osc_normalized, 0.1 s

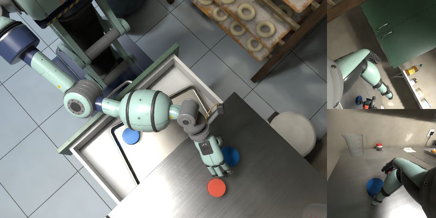R 792 8 201, 36 35 -86, 81 -58 10, 94, tips 15 -7 124, 21 101 125, 4 102 125, -13 102 121. L 496 236 523, 68 -72 16, -72 -69 0, 96, tips 15 12 123, 21 -106 124, 4 -106 125, -13 -107 122. Camera 696 -169 1105, -16 15 -98, 69 72 0

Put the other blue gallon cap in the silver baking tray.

[0.022, 0.011, -0.042, 0.000, 0.000, 0.000, -0.89, -0.001, 0.013, 0.000, 0.000, -0.022, -0.002, 0.000, -0.025, 0.007, 0.001, -0.024, -0.002, 0.000, 0.000, 0.000, 0.000, 0.000, 0.000, -1.00, 0.000, 0.000, 0.000, 0.000, 0.000, 0.000, 0.000, 0.000, 0.000, 0.000, 0.000, 0.000]
